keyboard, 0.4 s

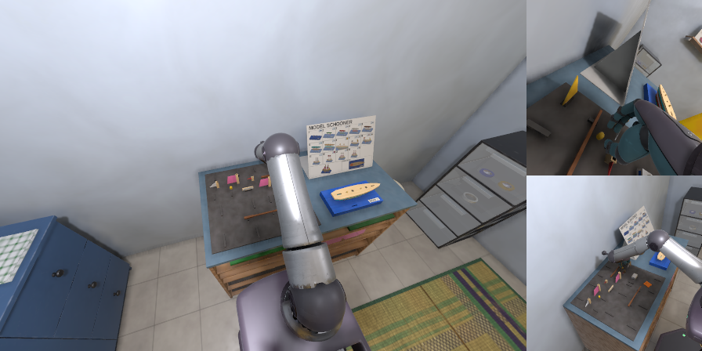R 119 756 697, 7 100 2, 96 -8 27, 19, tips 15 30 124, 24 64 125, 6 64 125, -10 40 66, -21 40 60. Base. Head -16 47. Camera 811, 0 74 67, 100 0 0

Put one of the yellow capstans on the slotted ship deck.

> d1 f17 w7
